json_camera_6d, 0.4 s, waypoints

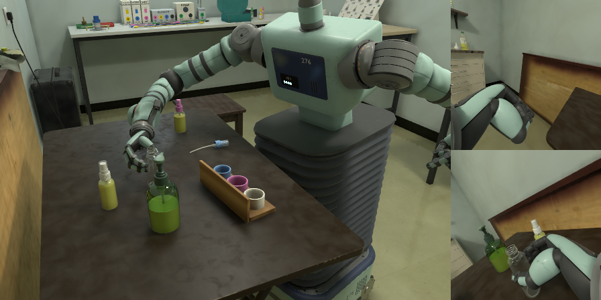R -182 31 898, 66 60 -46, -72 31 -62, 25, tips 13 19 104, 18 57 105, 3 57 105. L 383 27 682, -79 54 30, 7 -41 91, 0, tips 18 -37 68, 14 -40 105, 5 -37 63. Base. Camera 1235, -1 -90 -44
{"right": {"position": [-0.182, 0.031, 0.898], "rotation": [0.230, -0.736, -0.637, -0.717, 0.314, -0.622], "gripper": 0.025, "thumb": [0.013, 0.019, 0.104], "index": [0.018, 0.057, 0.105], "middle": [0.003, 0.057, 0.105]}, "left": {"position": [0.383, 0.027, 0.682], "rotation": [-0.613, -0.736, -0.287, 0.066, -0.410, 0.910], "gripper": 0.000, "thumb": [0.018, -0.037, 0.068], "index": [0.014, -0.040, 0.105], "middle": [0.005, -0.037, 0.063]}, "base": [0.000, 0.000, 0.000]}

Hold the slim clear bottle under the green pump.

{"right": {"position": [-0.177, 0.016, 0.866], "rotation": [0.268, -0.603, -0.751, -0.718, 0.395, -0.573], "gripper": 0.010, "thumb": [0.015, 0.045, 0.096], "index": [0.017, 0.039, 0.099], "middle": [0.003, 0.048, 0.102]}, "left": {"position": [0.296, 0.028, 0.681], "rotation": [-0.492, -0.841, -0.223, 0.264, -0.389, 0.883], "gripper": 0.000, "thumb": [0.019, -0.037, 0.068], "index": [0.014, -0.041, 0.105], "middle": [0.005, -0.036, 0.063]}, "base": [0.000, 0.000, 0.001]}
